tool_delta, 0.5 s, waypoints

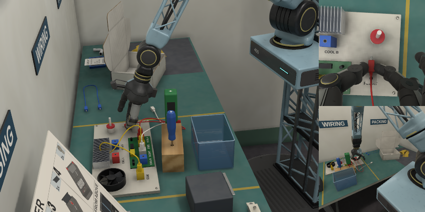R -151 840 1386, -32 95 -3, -10 0 100, 8, tips 0 -18 175, 30 94 176, 0 13 178, -30 94 176. Base. Camera 893, -2 49 87, 100 5 0

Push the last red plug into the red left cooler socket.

R496500509501512500492t500508497i500500500m500486494r500500500 B500500500
